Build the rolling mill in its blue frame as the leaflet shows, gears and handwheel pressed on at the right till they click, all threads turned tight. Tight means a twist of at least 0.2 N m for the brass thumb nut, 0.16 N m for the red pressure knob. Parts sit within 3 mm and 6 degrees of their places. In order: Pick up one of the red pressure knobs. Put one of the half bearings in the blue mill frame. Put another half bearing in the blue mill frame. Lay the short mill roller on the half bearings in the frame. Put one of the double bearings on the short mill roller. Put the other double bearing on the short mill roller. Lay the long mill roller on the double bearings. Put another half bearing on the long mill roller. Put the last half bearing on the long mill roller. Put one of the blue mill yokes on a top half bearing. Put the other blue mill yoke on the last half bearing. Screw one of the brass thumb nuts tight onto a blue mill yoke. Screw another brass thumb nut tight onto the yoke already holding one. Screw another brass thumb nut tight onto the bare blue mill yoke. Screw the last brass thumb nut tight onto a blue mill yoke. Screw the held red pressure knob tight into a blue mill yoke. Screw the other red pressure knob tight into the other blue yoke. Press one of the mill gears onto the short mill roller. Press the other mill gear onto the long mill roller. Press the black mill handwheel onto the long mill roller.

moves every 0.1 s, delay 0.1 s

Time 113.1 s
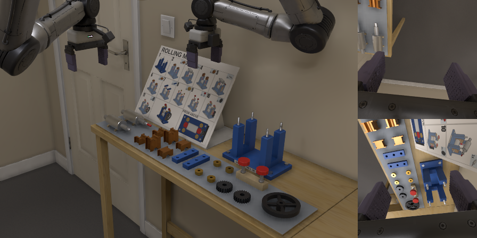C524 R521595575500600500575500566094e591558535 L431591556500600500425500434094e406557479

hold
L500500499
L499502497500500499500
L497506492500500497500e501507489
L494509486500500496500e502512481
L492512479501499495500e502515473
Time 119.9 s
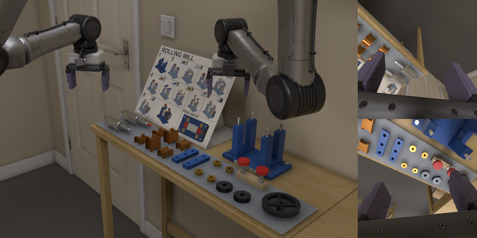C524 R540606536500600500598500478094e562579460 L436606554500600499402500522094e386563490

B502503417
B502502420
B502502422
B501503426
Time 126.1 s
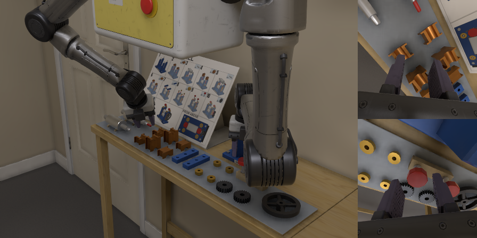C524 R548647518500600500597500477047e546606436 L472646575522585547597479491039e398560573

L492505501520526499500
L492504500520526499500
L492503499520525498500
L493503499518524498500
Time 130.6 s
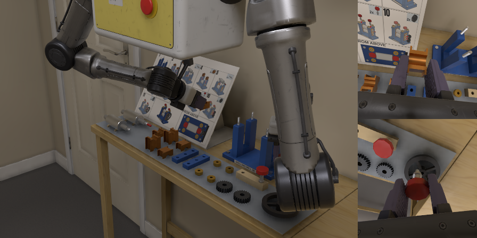C524 R571635488500600500596500472034e556601410 L520621561563555555566500425029e413581566

R520501474 L549480487
R521502474500502500500 L549482487
R521502474 L549488487
R520501474500501500500 L546497488
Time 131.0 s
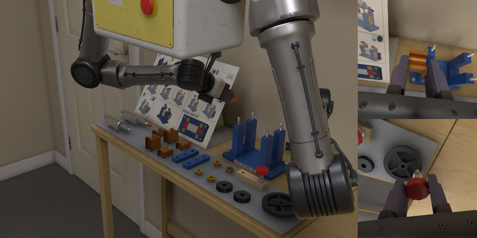C524 R581636476500600500595501469034e560595397 L543614555563555555566500425029e438596560

R517501477500501500500 L532518491
R513501482 L515537495
R506501490499501500500 L502539499
L499529500
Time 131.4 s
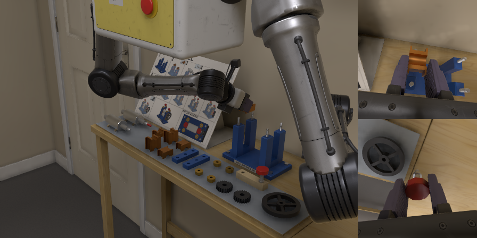C524 R586636468500600500595501468034e562592390 L552625553563554555566500425029e446599555

L499515500
hold
hold
hold
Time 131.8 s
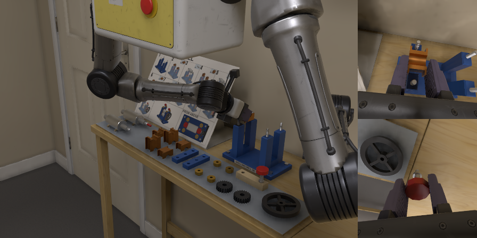C524 R586636468500600500595500468034e562592390 L552629553563554555566499425029e446599554

L500505501500500501500
L499512501
L500516501
L500518500
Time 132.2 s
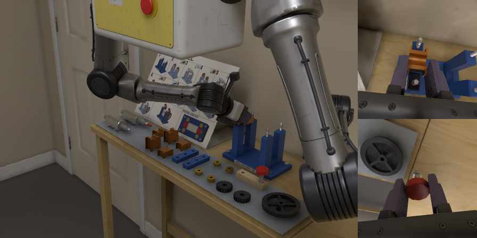C524 R586636468500600500595500468034e562592390 L552632553563555555566500425029e446600554

L500520500
L499522500
L499523500
L500523500
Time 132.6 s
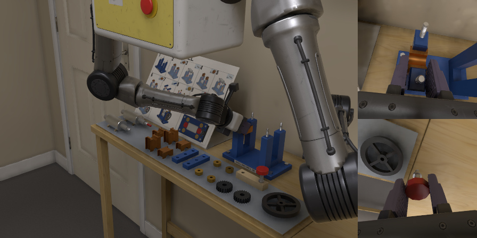C524 R586636468500600500595500468034e562592390 L552641553563555555566500425029e446600552

L500523500
L500521500
L500518500
L500513500
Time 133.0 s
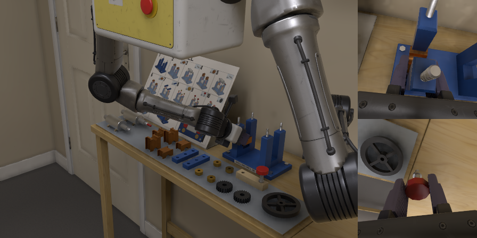C524 R586636468500600500595500468034e562592390 L552652553563555555566500425029e448601550

L500506499
L500502500
hold
hold
L500500500500500500500
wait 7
L500500500500500500510
L500500500500500500508
hold
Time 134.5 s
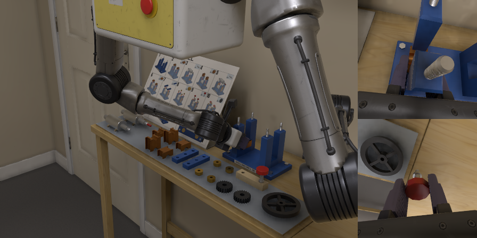C524 R586636468500600500595500468034e562592390 L552653553563555555566500425029e448602549

hold
hold
hold
L498498498
L491493492500500501500
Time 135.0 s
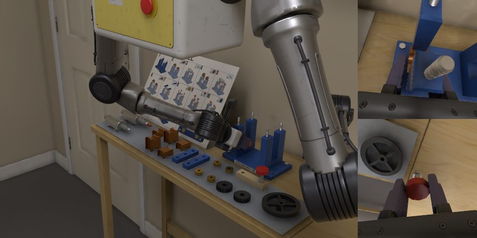C524 R586636468500600500595500468034e562592390 L552653553563555555566500425037e448602549

L482486485
L472478478
R500500500 L464474478500500500503
L456479490
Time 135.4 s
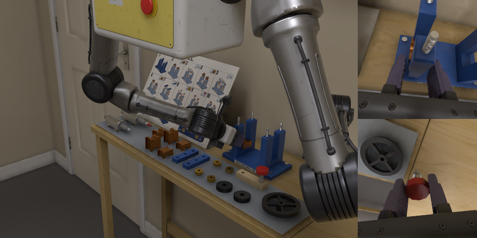C524 R587636468500600500595500468034e562592390 L545647547563555555566500425037e441601548

L452487508
L452495526
L456502535
L457506539
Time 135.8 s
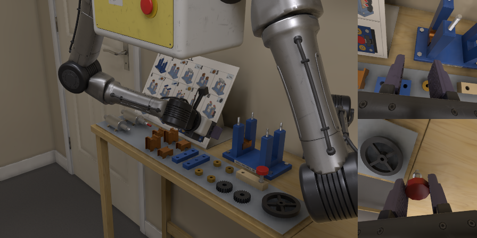C524 R586636468500600500595500468034e562592390 L523641551563555555566500425040e420590556

L457506539
L457506539
L458506539
L458506538
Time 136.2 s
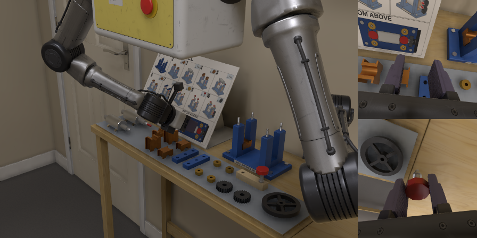C524 R587636468500600500595500468034e562592390 L505644567563555555566500424040e408576566

L458505538500500499500
L457505538e484467520
L461506535
L472510526
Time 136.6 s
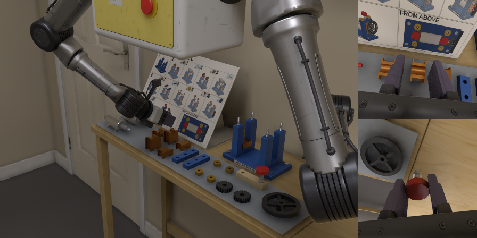C524 R587636468500600500595500468034e562592390 L489646581563555554565499424040e402566573

L485513513
L494509504
hold
L500500501
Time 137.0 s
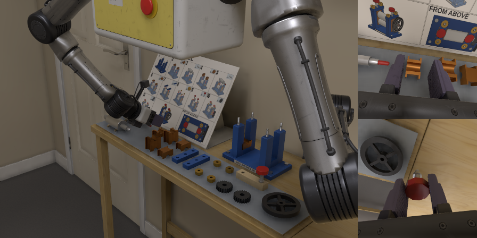C524 R587636468500600500595500468034e562592390 L481650589563555555566499424040e400562574

hold
hold
L500501499
L500507499
L500515499
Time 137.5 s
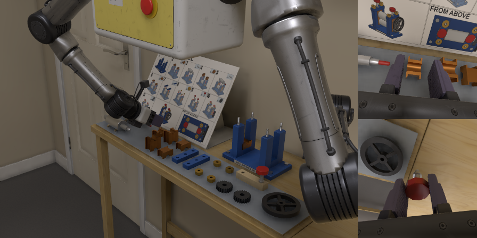C524 R587636468500600500595500468034e562592390 L481650589563555555566500425040e400562574

L500519500501500500500
L500519500
L499517500
L500513500
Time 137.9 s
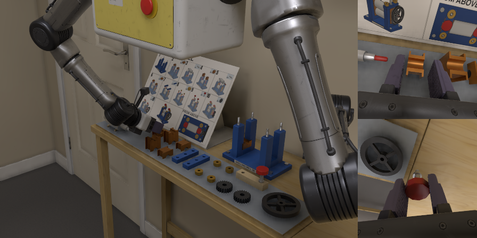C524 R587636468500600500595500468034e562592390 L481658588563554555566500424040e403569570

L500507500
hold
hold
hold
L500500500500500500460
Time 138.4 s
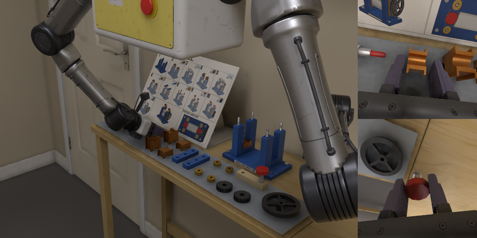C524 R587636468500600500595500468034e562592390 L481661588563554555566500425040e403570569

hold
hold
hold
hold
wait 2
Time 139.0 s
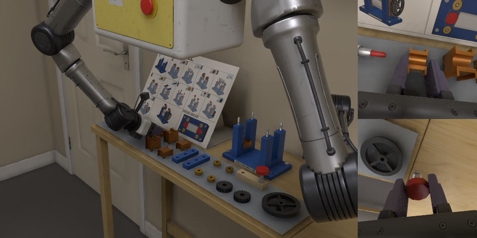C524 R587636468500600500595500468034e562592390 L481661588563554555566500425029e403570569

hold
L500494500
L500483500
L502468499
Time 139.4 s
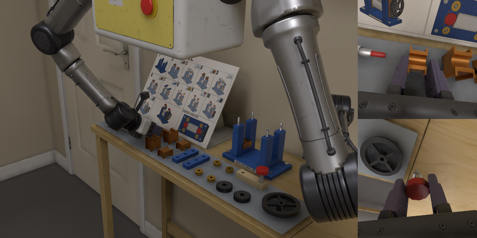C524 R587636468500600500595500468034e562592390 L481659588563554555566500425029e403569570

L506455497
L517455490
L531465481
L542476474
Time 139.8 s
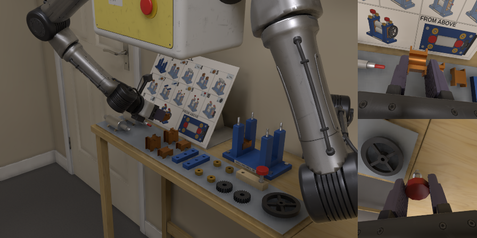C524 R586636468500600500595500468034e562592390 L485642586563555555566500425029e399560575

L545481471
L545482471e521529491
L545483472
L546483472
